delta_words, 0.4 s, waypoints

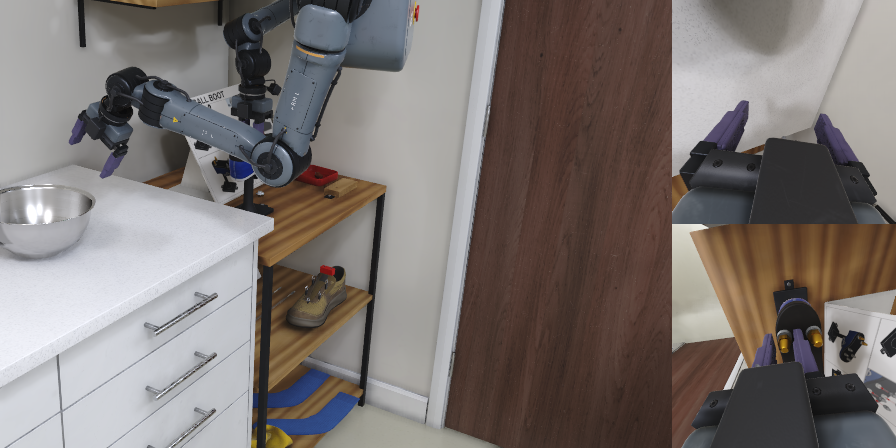R -178 581 1953, 0 100 0, -90 0 43, 27. L -499 544 1667, -48 83 30, -73 -56 39, 94. Base. Camera 787, 3 37 93, 100 -7 0

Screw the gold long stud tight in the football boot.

R left 1 ccw 54 L right 0 B500500500
